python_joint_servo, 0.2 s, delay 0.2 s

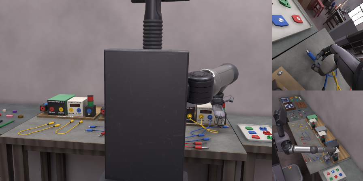R joints 100 32 40 51 129 96 1, 505 -311 21, 7 0 -100, -99 -7 -7, 0, tips 14 30 90, 16 43 92, 6 38 53, -8 34 48. Torso joints 707. Base. Camera -897 -89 469, 97 14 -19, 15 -99 1
arm.servo_j([1.743, 0.566, 0.698, 0.888, 2.245, 1.678, 0.022])
arm.gripper.move(0.000)
arm.move_thumb(0.014, 0.030, 0.090)
arm.move_index(0.016, 0.043, 0.092)
arm.move_middle(0.006, 0.038, 0.053)
arm.move_ring(-0.008, 0.034, 0.048)
torso.move(0.707)
base.move(0.000, 0.000, 0.000)

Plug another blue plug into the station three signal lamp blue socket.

arm.servo_j([2.021, 0.666, 0.606, 1.362, 1.863, 1.595, -0.406])
arm.move_thumb(0.015, 0.038, 0.086)
arm.move_index(0.017, 0.036, 0.087)
arm.move_ring(-0.008, 0.036, 0.047)
